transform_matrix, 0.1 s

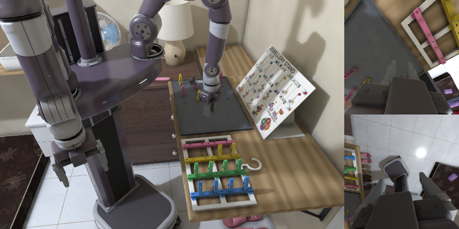R 281 -270 271, 1 0 -100, -34 -94 0, 94. L 273 331 108, 1 0 -100, -2 -100 0, 30. Base. Camera 743 -407 802, -53 56 -63, 74 67 -3
right matrix: 0.941 -0.339 0.005 0.281 -0.339 -0.941 0.001 -0.270 0.005 -0.003 -1.000 0.271; gripper: 0.094
left matrix: 1.000 -0.023 0.011 0.273 -0.023 -1.000 0.001 0.331 0.011 -0.001 -1.000 0.108; gripper: 0.030
base: 0.000 0.000 0.000

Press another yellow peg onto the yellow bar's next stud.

right matrix: 0.941 -0.339 0.006 0.281 -0.339 -0.941 0.000 -0.270 0.006 -0.002 -1.000 0.271
left matrix: 0.987 0.160 0.009 0.246 0.160 -0.987 0.002 0.355 0.010 -0.001 -1.000 0.107
